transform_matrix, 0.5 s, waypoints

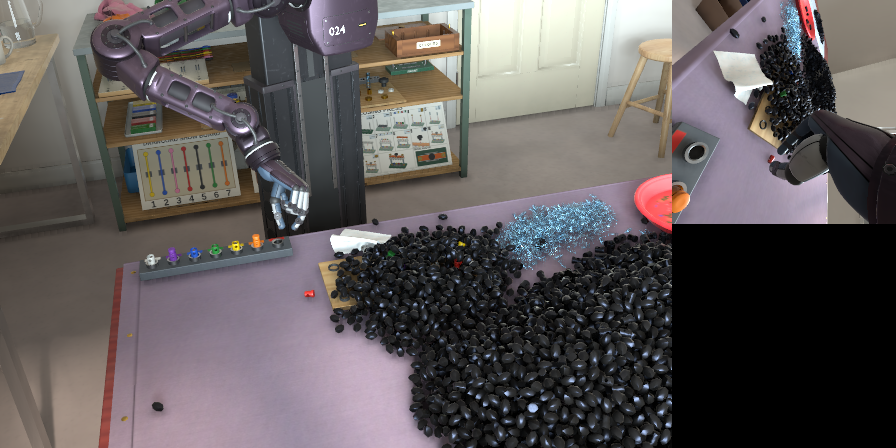R 362 -300 96, 31 -35 -89, 66 75 -6, 4, tips 13 27 104, 13 50 105, 5 37 60, -8 34 53, -18 33 48. Base. Camera 1402 -781 733, -76 42 -49, 52 85 -7
matrix: -0.682 0.663 0.308 0.362 0.568 0.746 -0.346 -0.300 -0.460 -0.061 -0.886 0.096; gripper: 0.004; thumb: 0.013 0.027 0.104; index: 0.013 0.050 0.105; middle: 0.005 0.037 0.060; ring: -0.008 0.034 0.053; little: -0.018 0.033 0.048
base: 0.000 0.000 0.000

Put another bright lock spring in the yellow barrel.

matrix: -0.854 0.495 0.159 0.442 0.470 0.866 -0.172 -0.215 -0.223 -0.072 -0.972 0.096; thumb: 0.013 0.027 0.103; index: 0.013 0.051 0.105; middle: 0.005 0.037 0.061; ring: -0.008 0.034 0.054; little: -0.018 0.033 0.049
base: 0.000 0.000 0.001
